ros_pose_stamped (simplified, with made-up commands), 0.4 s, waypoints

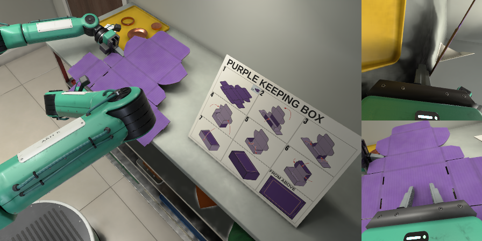R 589 30 24, 87 0 -50, 0 -100 0, 42. L 756 153 29, 14 -90 -41, 1 -42 91, 0. Base. Camera 267 -668 802, 43 45 -78, 72 -69 0
right_pose: {position: {x: 0.5890, y: 0.0297, z: 0.0241}, orientation: {x: 0.866, y: 0.000, z: 0.500, w: 0.002}}
right_gripper: {position: 0.0418}
left_pose: {position: {x: 0.7562, y: 0.1534, z: 0.0287}, orientation: {x: 0.840, y: 0.042, z: 0.056, w: 0.538}}
left_gripper: {position: 0.0000}
base: {forward: 0.0000, left: 0.0000, turn_left: 0.000}

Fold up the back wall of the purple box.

right_pose: {position: {x: 0.5990, y: 0.0295, z: 0.0087}, orientation: {x: 0.866, y: 0.000, z: 0.499, w: 0.002}}
left_pose: {position: {x: 0.7513, y: 0.1533, z: 0.0455}, orientation: {x: 0.797, y: 0.026, z: 0.031, w: 0.603}}
